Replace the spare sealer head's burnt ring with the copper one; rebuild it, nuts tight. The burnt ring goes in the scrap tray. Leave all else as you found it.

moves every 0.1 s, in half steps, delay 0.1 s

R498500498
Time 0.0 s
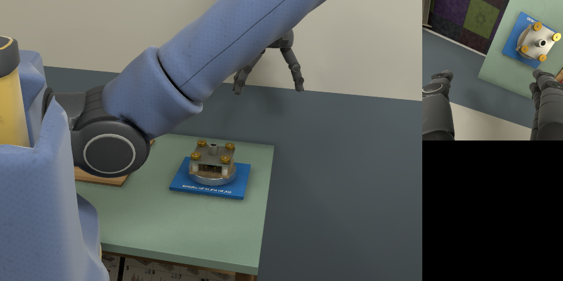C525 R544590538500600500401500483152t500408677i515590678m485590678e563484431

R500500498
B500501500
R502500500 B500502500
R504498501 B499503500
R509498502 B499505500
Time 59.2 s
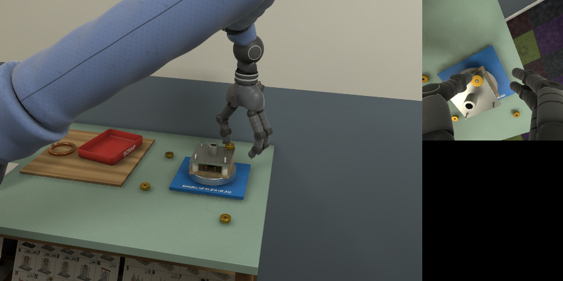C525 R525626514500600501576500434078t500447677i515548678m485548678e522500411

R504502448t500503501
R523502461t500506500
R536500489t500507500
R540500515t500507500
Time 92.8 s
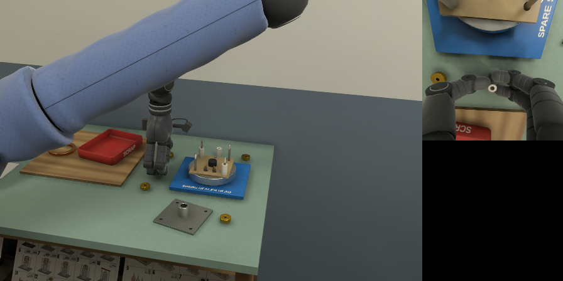C525 R470648516500600500482500402004t500484658i515508657m485514660e526516435

hold
Rt500503499m500495498
Rt500499500m500499500
Rt500498500i500502500m500502500
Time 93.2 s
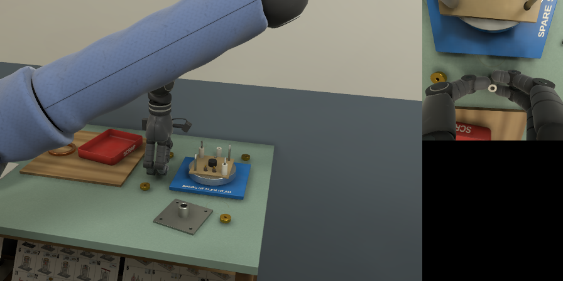C525 R470648516500600500482500402004t500484658i515508657m485514661e526516435

Rt500497500i500503500m500503500
Rt500496500i500505500m500504500
Rt500493500i500510501m500507500
Rt500495500i500510502
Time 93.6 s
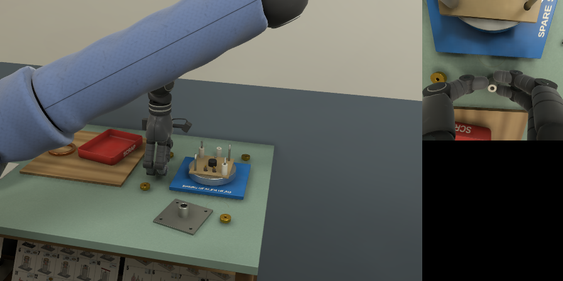C525 R470648516500600500482500402012t500480658i515511657m485518661e526516435

Ri500508502m500503499
Ri500505502
hold
R500494498
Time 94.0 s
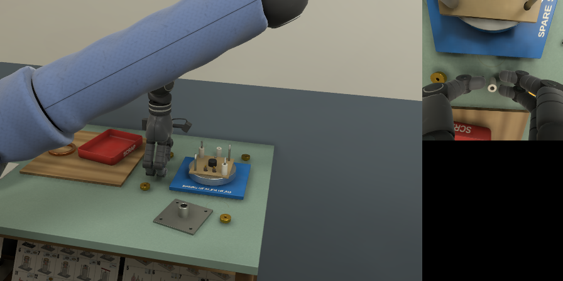C525 R470648516500600500482500402023t500476658i515521659m485522660e526516435

R500480498
R500458498
R500434498
R507420495500504500500
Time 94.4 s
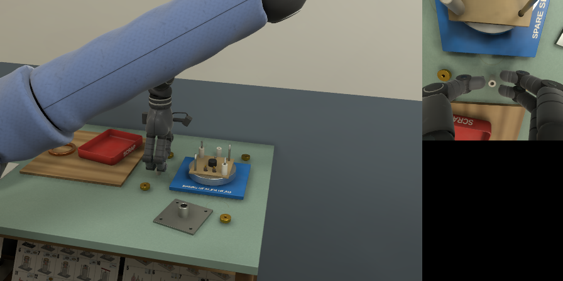C525 R471642516500600500482500402023t500476658i515522660m485522660e525513433

R520418490500508500500
R543430481500514500500
R566448473498522500500
R585470465498528500500e501486424
